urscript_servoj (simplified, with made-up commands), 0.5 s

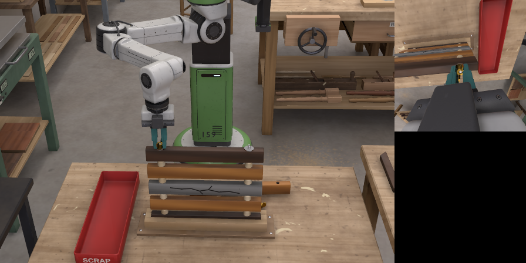R joints 62 96 -88 111 96 -90 45, 831 -125 1070, 0 0 -100, 8 -100 0, 16. Torso joints 452. Base. Camera 2206 86 1967, -85 -6 -53, -6 100 -2
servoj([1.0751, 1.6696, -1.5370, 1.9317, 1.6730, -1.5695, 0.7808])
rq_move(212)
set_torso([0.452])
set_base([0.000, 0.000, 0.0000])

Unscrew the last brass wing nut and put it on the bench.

servoj([1.0769, 1.6287, -1.5083, 1.9351, 1.6444, -1.6083, -0.2602])
rq_move(255)
set_torso([0.455])
set_base([0.000, 0.000, -0.0001])
